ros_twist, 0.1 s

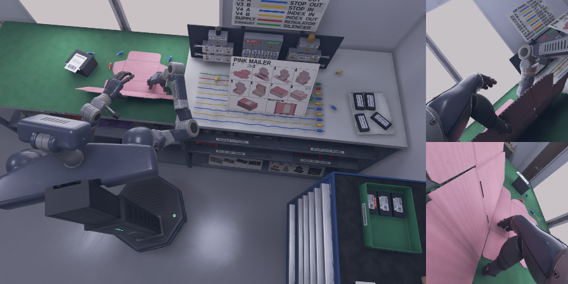R 534 -294 863, 3 3 -100, 45 89 4, 96, tips 15 -10 123, 21 106 124, 3 110 125, -13 107 122, -28 104 102. L 465 -161 1033, 50 -45 -74, -55 49 -67, 96, tips 15 10 123, 21 -106 124, 4 -106 125, -13 -107 122, -28 -104 102. Base. Camera -367 -409 2140, 38 -8 -92, -22 -97 -1

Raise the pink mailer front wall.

right_twist: {linear: {x: 0.000, y: 0.000, z: 0.000}, angular: {x: 0.00, y: 0.00, z: 0.00}}
right_gripper: {position: 0.087}
right_thumb: {thumb_x: 0.000, thumb_y: 0.000, thumb_z: 0.000}
right_index: {index_x: 0.000, index_y: 0.000, index_z: 0.000}
right_middle: {middle_x: -0.003, middle_y: -0.011, middle_z: -0.005}
right_ring: {ring_x: 0.000, ring_y: 0.000, ring_z: 0.000}
right_little: {little_x: 0.000, little_y: 0.000, little_z: 0.000}
left_twist: {linear: {x: 0.141, y: -0.048, z: 0.076}, angular: {x: 0.12, y: 0.10, z: 0.00}}
left_gripper: {position: 0.096}
left_thumb: {thumb_x: 0.000, thumb_y: 0.000, thumb_z: 0.000}
left_index: {index_x: 0.000, index_y: 0.000, index_z: 0.000}
left_middle: {middle_x: 0.000, middle_y: 0.000, middle_z: 0.000}
left_ring: {ring_x: 0.000, ring_y: 0.000, ring_z: 0.000}
left_little: {little_x: 0.000, little_y: 0.000, little_z: 0.000}
cmd_vel: {linear: {x: 0.000, y: 0.000}, angular: {z: 0.00}}
